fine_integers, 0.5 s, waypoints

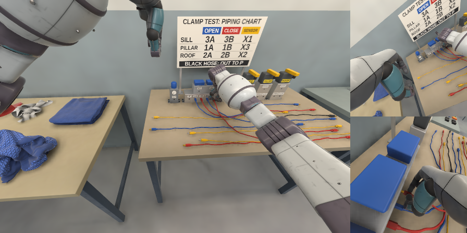R 981 -349 32, 23 28 -93, -1 -96 -29, 0, tips 25 42 133, 27 70 136, 9 55 79. L 655 22 429, 0 0 -100, -100 0 0, 13, tips 24 -34 133, 26 -81 135, 8 -55 93. Base. Head -4 40. Camera 227 -6 531, 76 -5 -64, -7 -100 0
98148,-34948,3203,-28314,624,-3309,24,2486,4178,13292,2706,6969,13622,905,5515,7941,65493,2206,42922,-22210,22211,2,1323,2403,-3447,13330,2594,-8139,13499,822,-5480,9315,0,0,0,-705,6987

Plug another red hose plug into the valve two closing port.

98428,-34919,3194,-28321,620,-3347,17,2665,5277,12738,2960,5864,12951,902,5490,7958,65539,2177,42899,-22214,22215,4,1317,2393,-3380,13352,2570,-8083,13518,821,-5491,9317,10,6,4,-713,6987
